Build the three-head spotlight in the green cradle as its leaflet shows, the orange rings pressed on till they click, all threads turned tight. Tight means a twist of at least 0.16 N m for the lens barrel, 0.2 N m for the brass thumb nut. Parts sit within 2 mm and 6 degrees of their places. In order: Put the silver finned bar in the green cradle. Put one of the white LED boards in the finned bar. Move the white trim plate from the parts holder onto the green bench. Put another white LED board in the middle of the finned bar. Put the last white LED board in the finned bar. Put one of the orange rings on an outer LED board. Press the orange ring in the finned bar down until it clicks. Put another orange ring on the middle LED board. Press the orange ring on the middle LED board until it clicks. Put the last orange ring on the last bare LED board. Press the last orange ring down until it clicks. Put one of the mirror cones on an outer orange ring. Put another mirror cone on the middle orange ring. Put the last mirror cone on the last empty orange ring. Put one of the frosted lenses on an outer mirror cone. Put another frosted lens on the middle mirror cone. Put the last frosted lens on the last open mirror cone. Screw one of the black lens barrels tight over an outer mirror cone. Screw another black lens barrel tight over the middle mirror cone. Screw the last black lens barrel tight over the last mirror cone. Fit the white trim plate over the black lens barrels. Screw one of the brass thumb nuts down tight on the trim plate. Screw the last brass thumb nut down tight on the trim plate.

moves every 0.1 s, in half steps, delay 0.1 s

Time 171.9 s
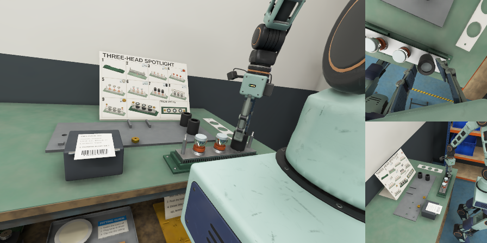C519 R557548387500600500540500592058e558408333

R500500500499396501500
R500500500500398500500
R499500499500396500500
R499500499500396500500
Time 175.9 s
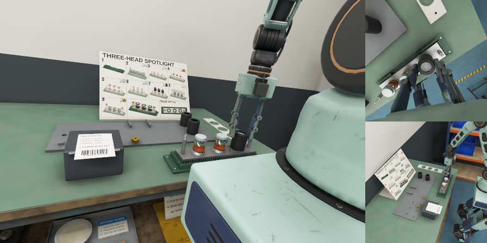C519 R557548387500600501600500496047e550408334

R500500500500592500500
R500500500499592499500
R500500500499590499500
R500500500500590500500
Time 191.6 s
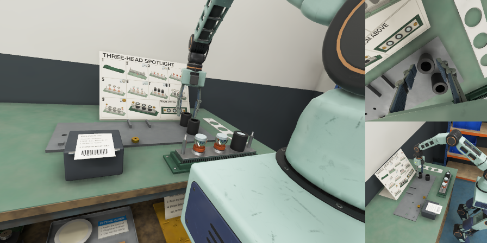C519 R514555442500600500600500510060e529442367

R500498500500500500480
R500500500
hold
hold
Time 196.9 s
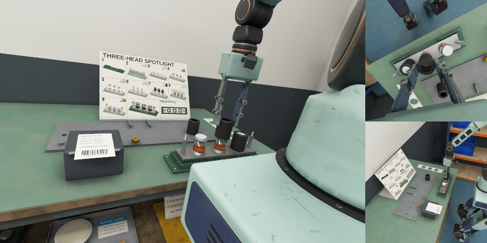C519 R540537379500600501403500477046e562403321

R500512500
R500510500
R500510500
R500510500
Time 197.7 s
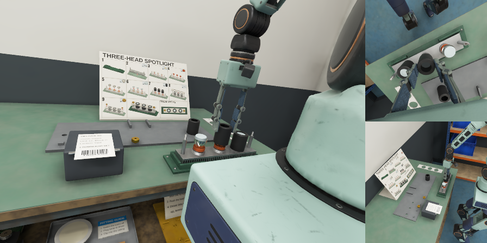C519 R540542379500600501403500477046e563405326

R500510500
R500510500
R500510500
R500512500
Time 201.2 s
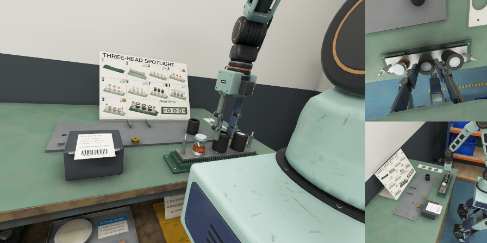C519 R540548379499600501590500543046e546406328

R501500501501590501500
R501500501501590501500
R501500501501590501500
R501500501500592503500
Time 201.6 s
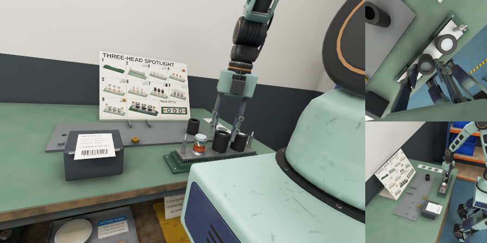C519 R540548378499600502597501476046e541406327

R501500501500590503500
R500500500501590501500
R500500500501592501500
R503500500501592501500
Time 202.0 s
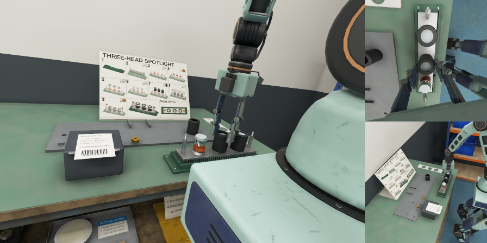C519 R540548379499600501559501419046e537406327

R503500500501590501500
R501500499500590500500
R501500499500590500500
R501500499500592500500
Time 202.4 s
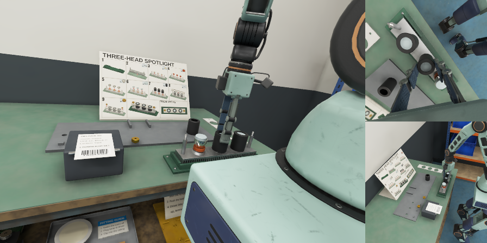C519 R540548379499600501494501400046e532407327

R501500499500592500500
R501500499500590500500
R501500499501590501500
R501500499501590501500
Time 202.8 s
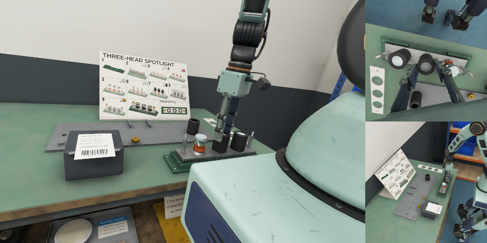C519 R540548379500600501431501428046e526408326

R501500499500586500500
R501500499499574501500
R501500499499556501500
R501500499499528501500
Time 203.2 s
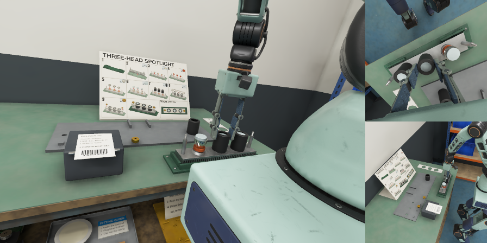C519 R540548379499600502401500483046e520410325

hold
hold
R501500499497496500511
R500500497496490498500
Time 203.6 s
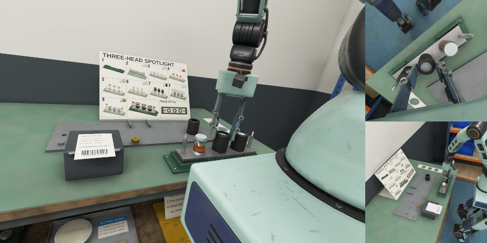C519 R540548379500600502400500496046e519411325

R500500500497470500500
R499502501499446501500
R500500500499422501500
R500500500500404500500
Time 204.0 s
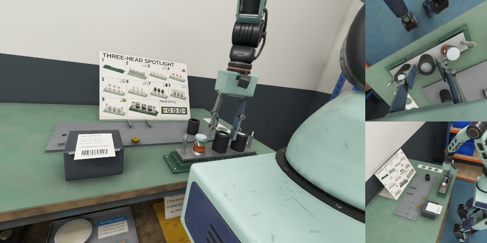C519 R540548379500600500403500474057e520411326

R500500500500398500500
R500500500499394501500
R499500501499396501500
R500500500500396500500
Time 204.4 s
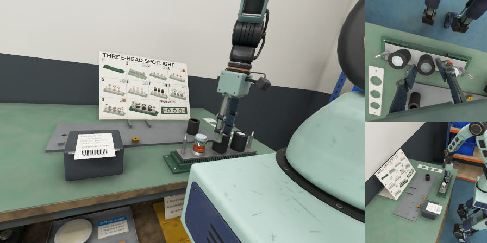C519 R540548378500600500440500420057e527408327

R500500500501396501500
R500500500500396503500
R500498500499398501500
R500498500500398500500
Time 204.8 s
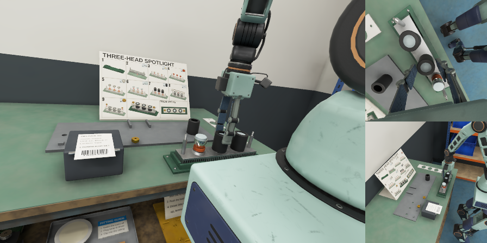C519 R540548379500600500516500401057e534407328

R500500500500396500500
R500502500500396500500
R499500501499396501500
R500500500499396501500
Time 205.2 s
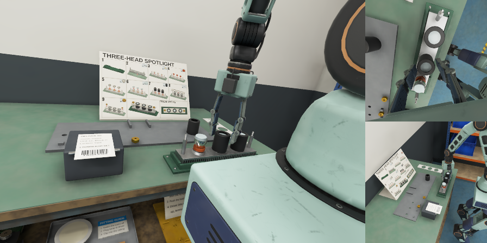C519 R540548379500600500587500450057e539406328

R500500500500398500500
R500500500500398500500
R500500500499398501500
R500500500499396501500
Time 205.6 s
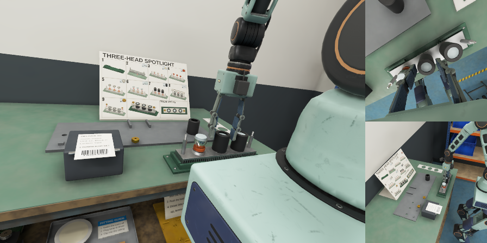C519 R540548379500600500596500527057e544406329

R500500500501396501500
R499500499501396501500
R500500500500396500500
R500500500500398500500
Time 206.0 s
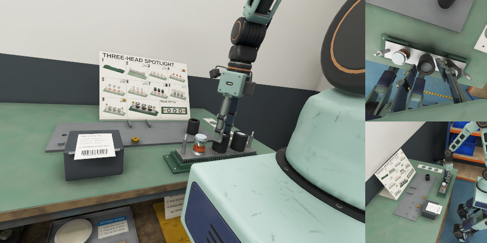C519 R540548379500600500557500582057e549406329

R500500500499398501500
R500500500499396501500
R499500501500396500500
R500500500500398500500
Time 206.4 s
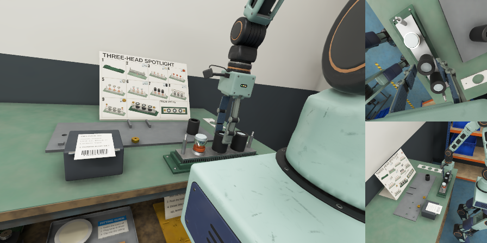C519 R540548379500600499471500596057e554406330

R500500500500396500500
R500500500501396501500
R499502499500396503500
R500500500499400501500
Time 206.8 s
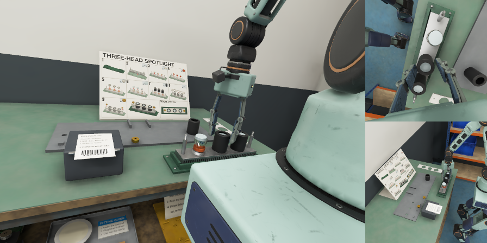C519 R540548379500600500412500547057e559407331

R501500501500416500500
R500500500500434500482
R499500499500460500500
R500500500500484500500
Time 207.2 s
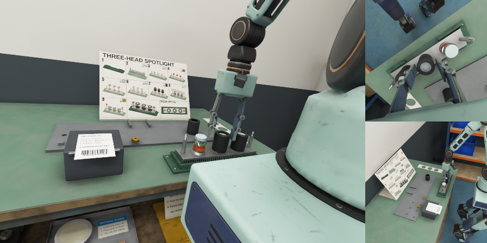C519 R540548379500600500401500484057e564408332

hold
hold
hold
R500500500500500500492
hold
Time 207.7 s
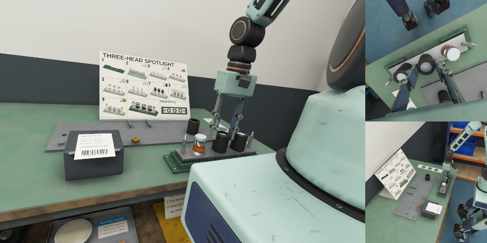C519 R540548379500600500403500477047e565408332

hold
R500500500500514500500
R500500500500540500500
R500502500500564500500
R500502500500580500500
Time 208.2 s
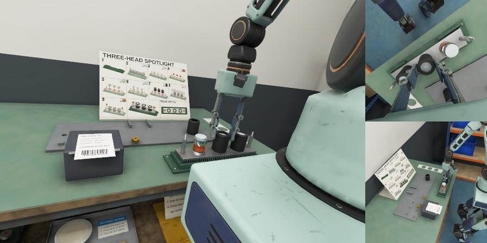C519 R540548379500600500400500497047e564408332

R500502500500590500500
R500502500500590500500
R500502500500590500500
R500502500500592500500
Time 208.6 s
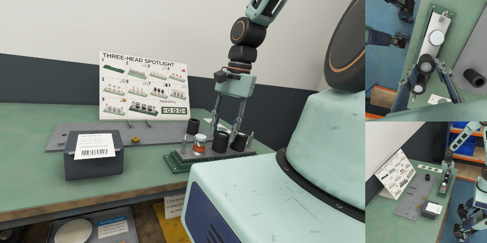C519 R540548379500600500420500560047e559407331

R499502501499592499500
R499502501499590499500
R500500500501590499500
R500500500501592499500
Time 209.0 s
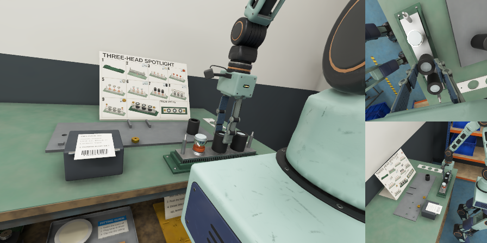C519 R540548379499600500477500597047e555406331

R499500501500590500500
R499500501500590500500
R499500501500590500500
R499500501500590500500
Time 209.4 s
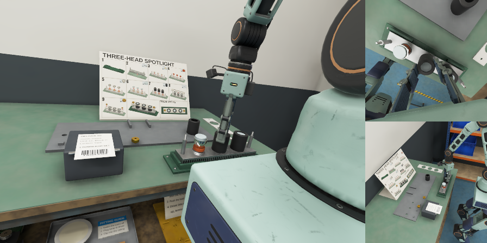C519 R540548379500600500545500590047e550406330

R499500501500590500500
R499500501500590500500
R500500503500592500500
R500500503499590499500
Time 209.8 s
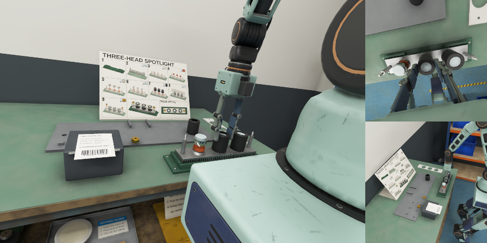C519 R540548379499600500588500548047e546406329

R501500501500590497500
R501500501501590499500
R501500501501592499500
R501500501501590499500
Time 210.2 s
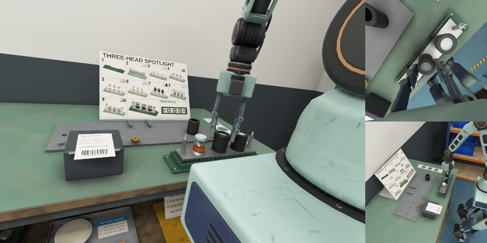C519 R540548379500600500598500481047e542406329

R501500501501590499500
R501500501499592499500
R501500501499592499500
R501500501499590499500
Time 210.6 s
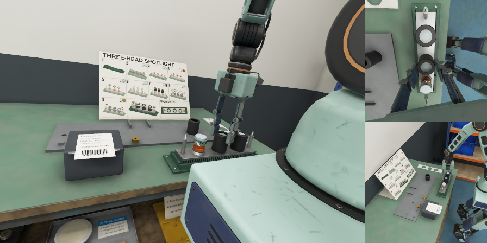C519 R540548379499600500563500422047e537407328

R501500501500592497500
R503500500500592497500
R503500500500590500500
R500500500500590500500
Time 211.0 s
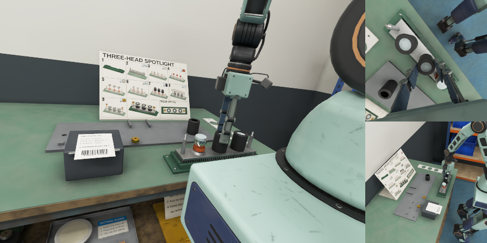C519 R540548379500600500499500400047e532407328

R500500500500592500500
R500500500500592500500
R500500500499590499500
R500500500499590499500
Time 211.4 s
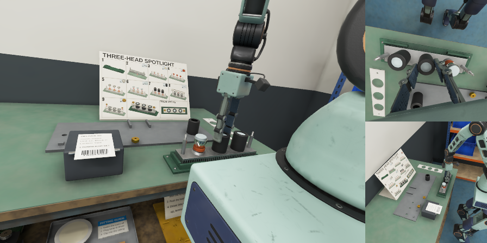C519 R540548379499600500429499430047e527409327

R500500500500588500500
R501500499501578499500
R500500500501562499500
R500500500500536500500
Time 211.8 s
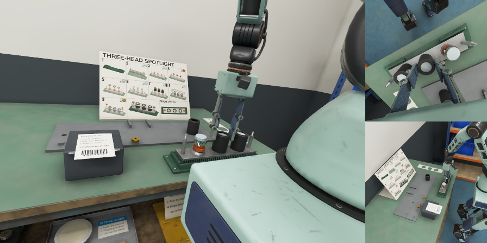C519 R540549379499600500401499485047e520411326

R500500500499512499500
hold
hold
R500500500501498499511
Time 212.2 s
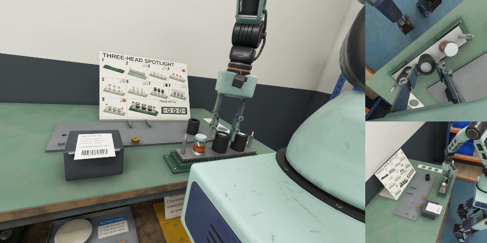C519 R540549379499600500400499495047e518412326

R500500500500492497500
R501500499499470499500
R500500500500446500500
R500500500500422500500
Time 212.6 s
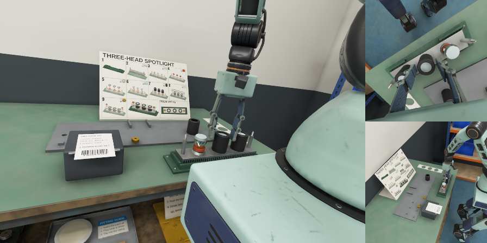C519 R540549379500600500402500480058e519411326

R500500500500404500500
R500500500500398500500
R501500499500398500500
R500500500497396500500
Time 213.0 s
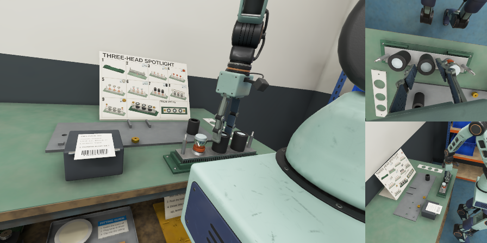C519 R540549379500600501433501426058e526409327

R501498501497396500500
R501498501500398500500
R500500500500398500500
R499500499499396501500
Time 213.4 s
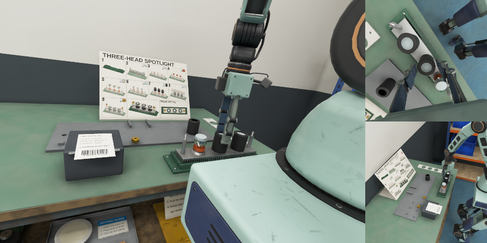C519 R540548379501600500515500401058e532407328

R500500500499396501500
R500500500500396500500
R500500500500396500500
R500500500499398501500
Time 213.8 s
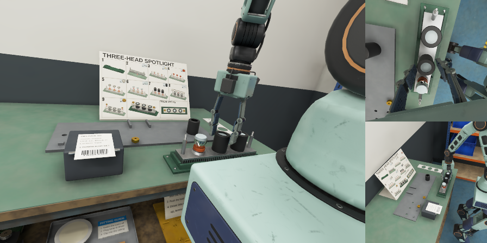C519 R540548379501600501581500442058e538406328

R500500500499396501500
R500500500500396500500
R500500500500396500500
R500500500500398500500
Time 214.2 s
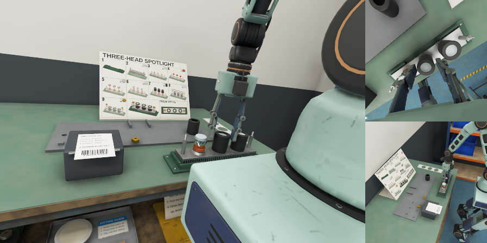C519 R540548379500600500599500517058e543406329

R500500500500396500500
R500500500497396500500
R500500500497396500500
R500500500500398500500
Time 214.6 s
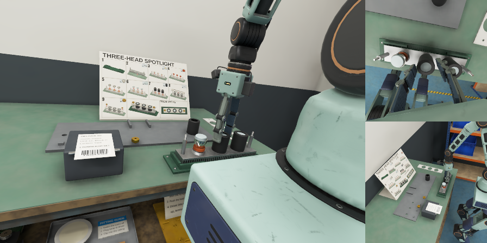C519 R540548379500600500557500582058e548406330

R500500500501398501500
R500498500500396500500
R500500500500396500500
R500500500500396500500
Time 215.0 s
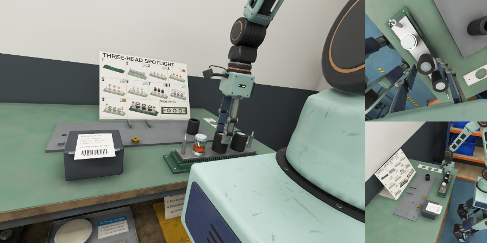C519 R540548379500600500482500598058e553406330

R501500499500396500500
R500500500499396501500
R500500500499396501500
R500500500500398500500
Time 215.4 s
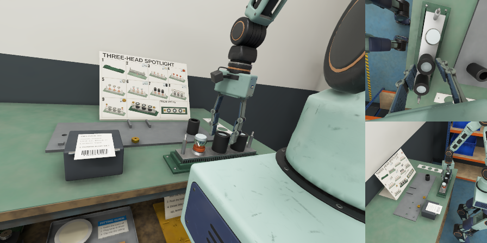C519 R540548379500600500417500555058e558407331

R500500500500400500500
R500500500500414500500
R500500500500432500482
R499500499500462500500
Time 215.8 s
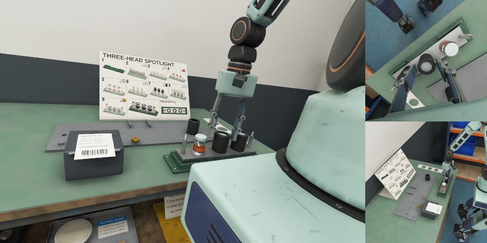C519 R540548379500600500401500489058e564408332

R500500500500486500500
hold
hold
hold
R501500501500500500492
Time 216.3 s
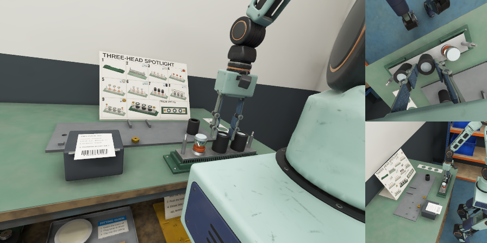C519 R540548379500600500403501477046e565408332

hold
hold
R500500500500514500500
R500500500500540500500
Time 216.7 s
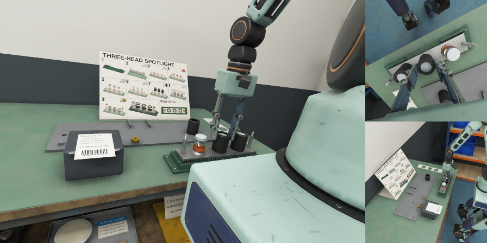C519 R540548379500600500402500478046e565408332

R500500500500564500500
R501500501500580500500
R501500501500588500500
R501500501500590500500
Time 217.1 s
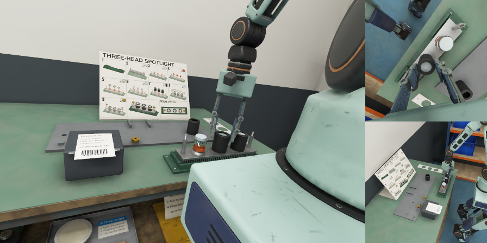C519 R540548379500600500404500529046e562407332

R500500500500592500500
R500500500500592500500
R503500500500592500500
R503500500500590500500
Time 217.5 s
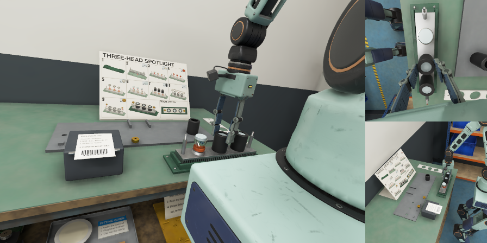C519 R540548379500600500446500584046e557407331

R500500500500588500500
R500500500500588500500
R500500500500590500500
R501500501501592499500
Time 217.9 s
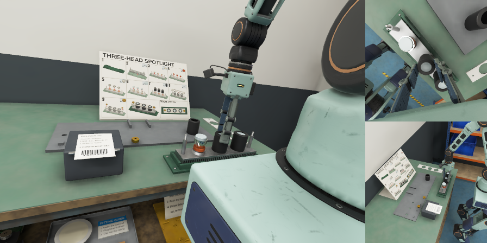C519 R540548379499600500502500600046e553406330

R501500501501590499500
R503500500501590499500
R503500500501592499500
R501500501500590500500
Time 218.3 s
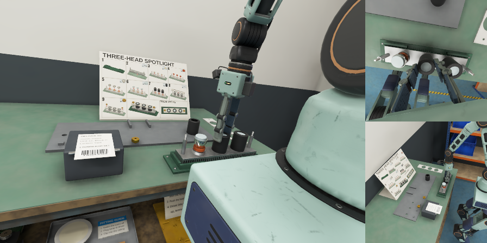C519 R540548379499600500573500569046e549406329

R501500501500590500500
R501500501500590500500
R501500501500590500500
R503500500500588500500
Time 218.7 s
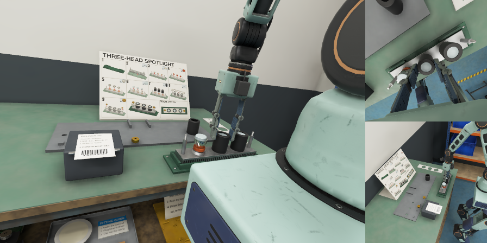C519 R540548379499600501600501507046e544406329

R503500500500590500500
R503500500500592500500
R501500499501592499500
R501500499501590499500
